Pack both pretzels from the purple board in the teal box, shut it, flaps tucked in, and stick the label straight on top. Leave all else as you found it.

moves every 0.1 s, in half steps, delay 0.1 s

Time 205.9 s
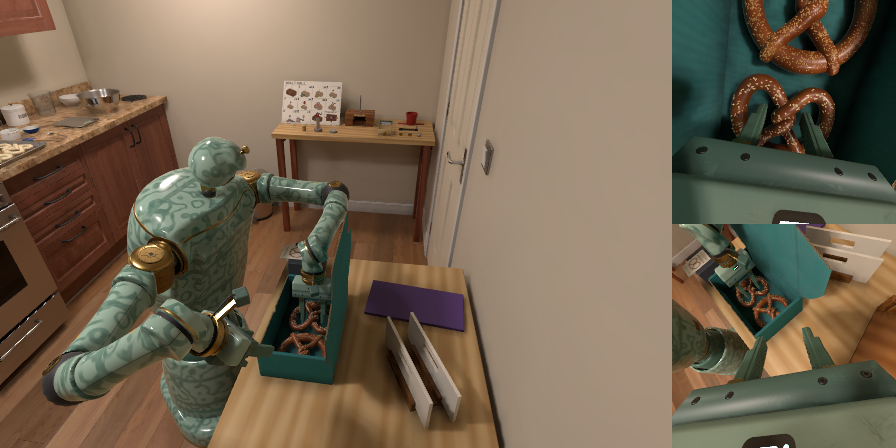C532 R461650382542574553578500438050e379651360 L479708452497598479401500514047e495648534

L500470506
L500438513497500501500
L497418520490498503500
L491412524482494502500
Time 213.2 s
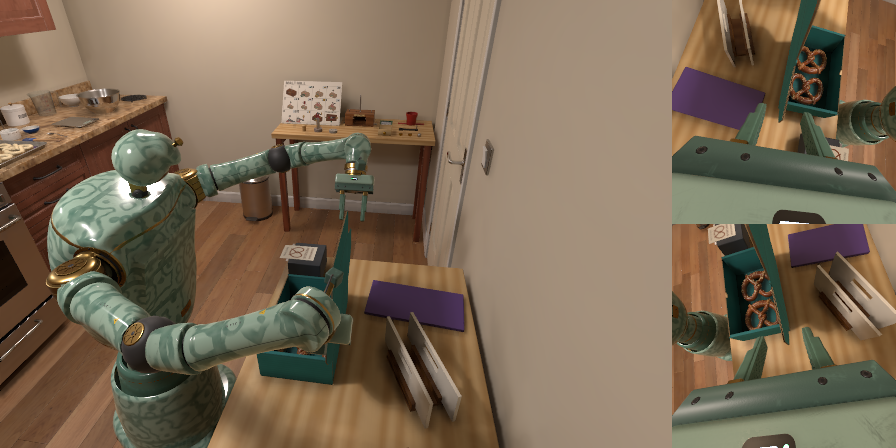C532 R493646386508579561599500487050e421628361 L507646490492579439401500513050e449623553

R501524520 L494524481
R503550539 L490548462
R504556542 L492556459
R503544533 L495542468
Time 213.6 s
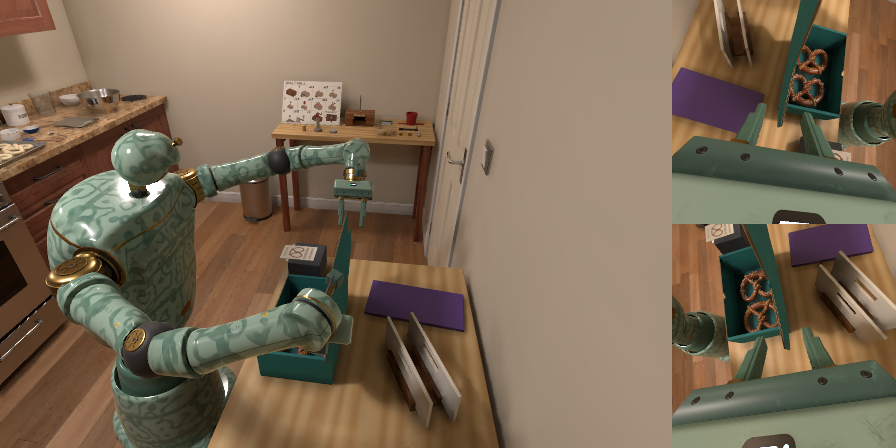C532 R494651390508579561599500487050e421632360 L506652486492579439401500513050e449626553

R500526523 L493526478
R500514513500500500496 L496514488498498499496
R500506504 L498506495
R499502502500500500496 L498502499500500500500
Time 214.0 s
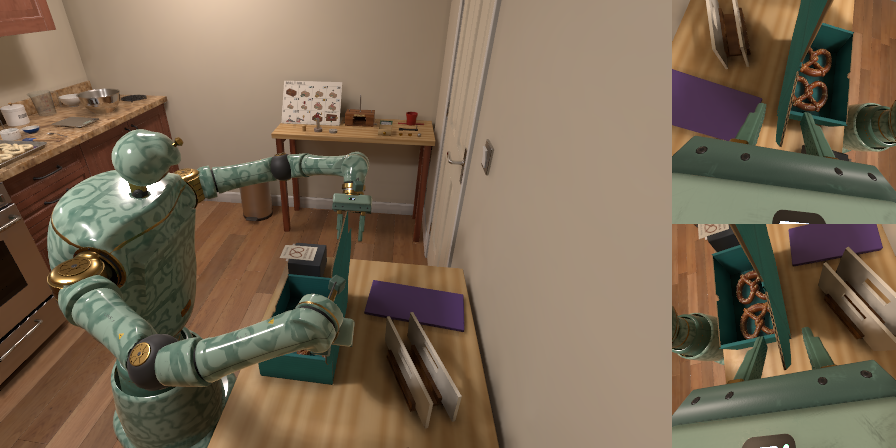C532 R494658395508579561599500487046e421638360 L506658481492579439401500513050e450631552

L498498499500500500496
R498498499500500500496
R498498499 L497498501500500500496
R497498501500500500496
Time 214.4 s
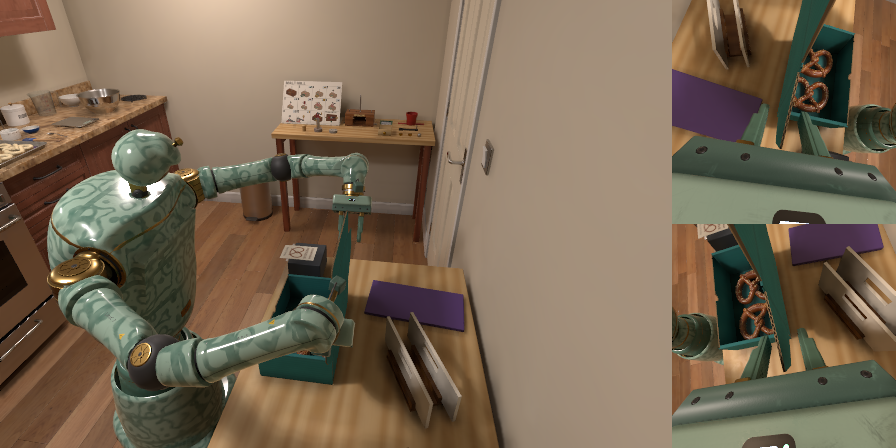C532 R494659395508579561599500487038e421638360 L506659481492579439401500513042e450631552

L499498502501500498496
R498498499500500500496
L498500499500500500496
R499498502500500500496 L498500499
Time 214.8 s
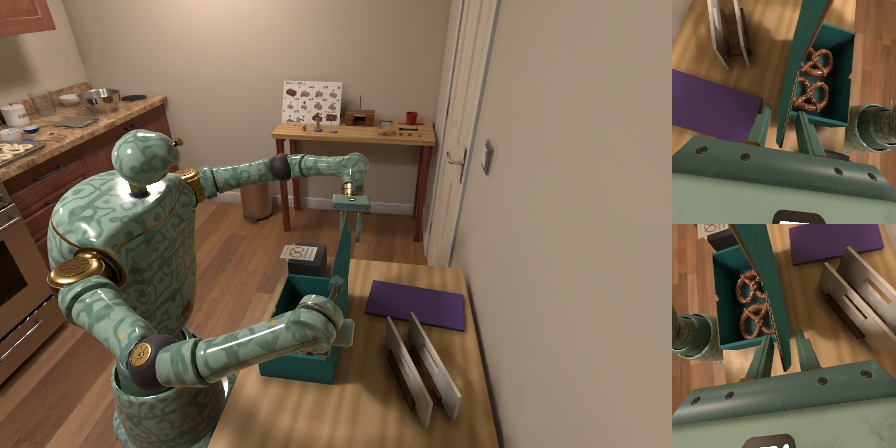C532 R494659395508579561599500487030e421638359 L506659481493579439401501513034e450631553

L498498499500500500496
R498498499501500498496
L499498502500500500496
R498500499500500500496
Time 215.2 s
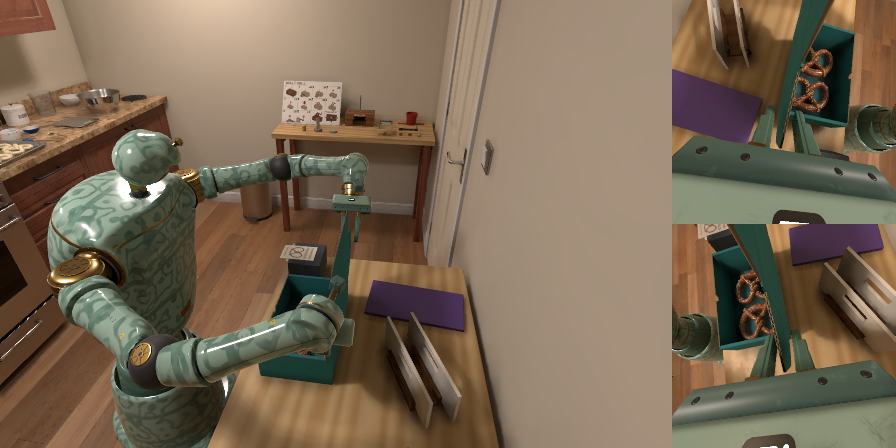C532 R494659395508579561599500487022e421638359 L506659481492579439401500513026e450631553

L498500499500500500496
R499498502500500500496
L498498499500500500496
R498498499500500500496
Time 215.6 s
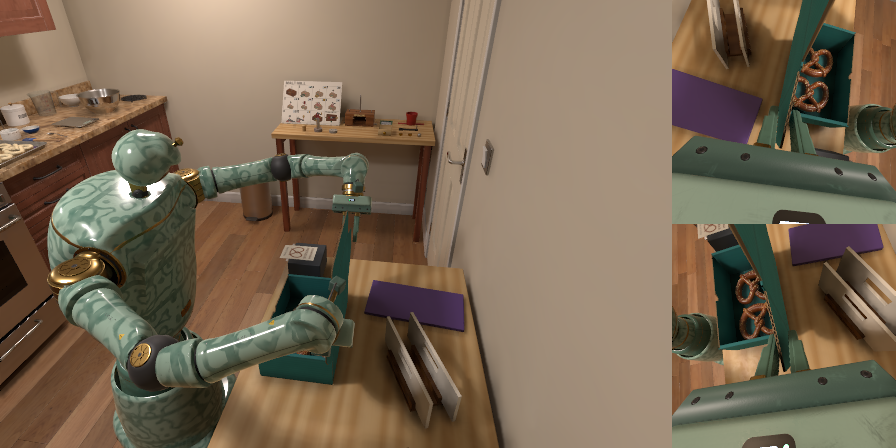C532 R494659395508579561599500487014e421638359 L506659481492579439401500513018e450631553

L499498502500500500496
R497498501500500500497
L498498499500500500497
R498498499500500500497 L498498499
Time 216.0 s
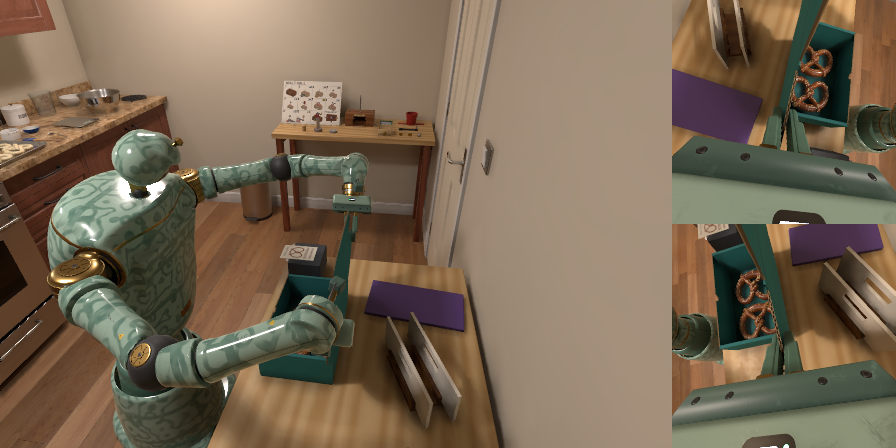C532 R494659395508579561599500487004e421638359 L506659481492579439401500513009e450631552

L498498499500500500497
R500500500
hold
R498500499500502500500 L498500499501498498505
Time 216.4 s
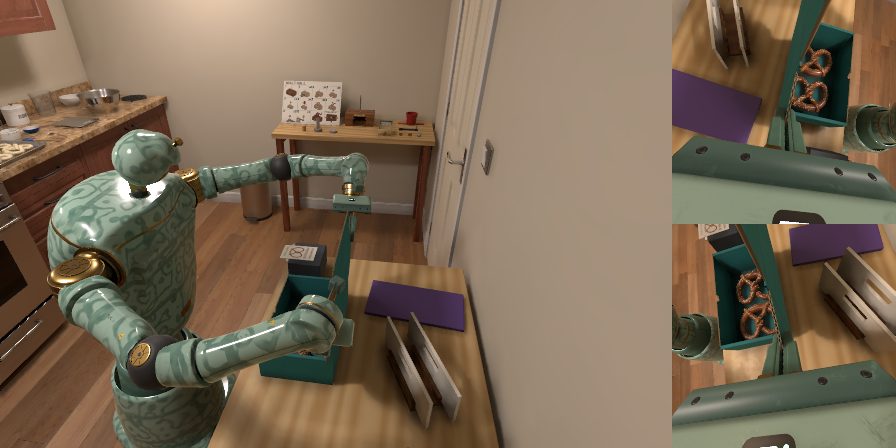C532 R494658395508579561599500487002e421638359 L506659481492579439401499513002e450631552

R496500500498514499505 L496500500501488498500
R490500503497528501500 L491500501503472499500
R485500505497546503500e464544465 L485500501503454499500
R480502508495558502500 L481500499504442500500
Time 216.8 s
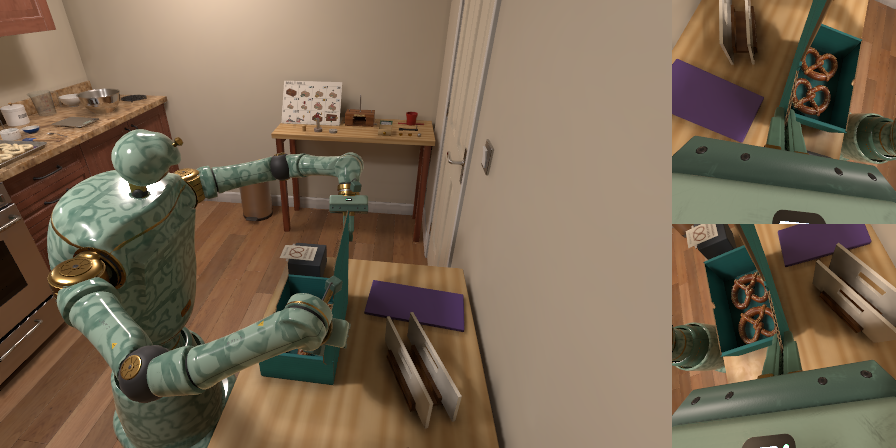C532 R493658396517579559596500473002e418641356 L504659481501579439400500498003e449632556

R479502509494566504500 L478500496506434502500
R481502512494570504500 L479500494506430502500
R482502515496572505505 L479500492505428504500
R483502517495572507500 L478500490505428504500
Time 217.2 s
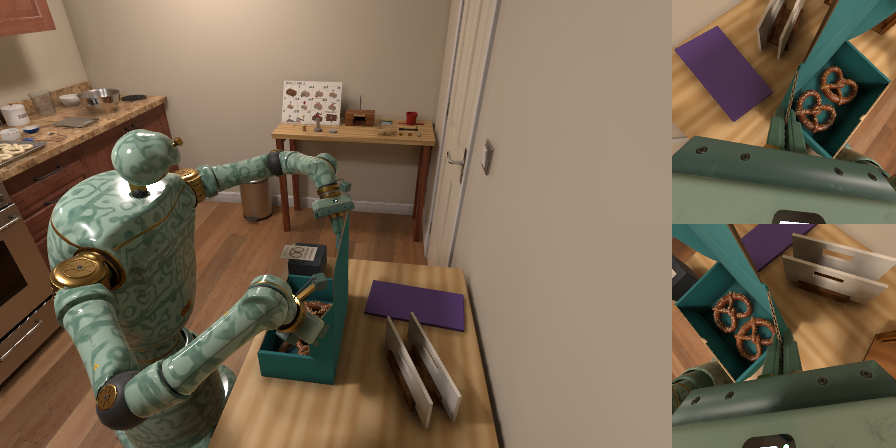C532 R489658398542581542572500430002e409650349 L500659480529580448413500452003e444632566

R485504518495570507500e510502508 L480502486504430506500
R484504520497570508500e519494513 L480502484504430508500
R483506522498568506500e521470512 L478504483504432508505
R483508522499566508500e523448513 L477508483504434508500
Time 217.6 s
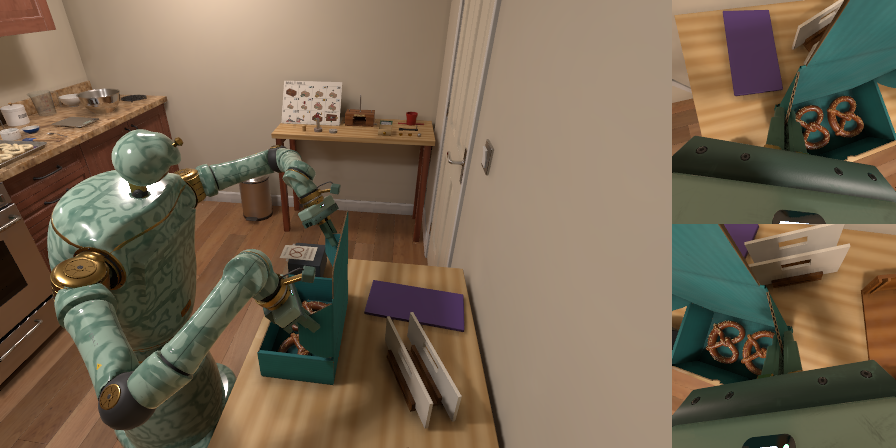C532 R486659402554582516528500404003e410651350 L496659477549582471448500414003e446627562

R480512520499560508500e524444515 L474512484502440507500
R477514517500554506500e523448517 L471514487499446508500
R471520515502544507500e518458515 L467520490499458508500
R468522512502530507500e508468507 L465524496499470508500
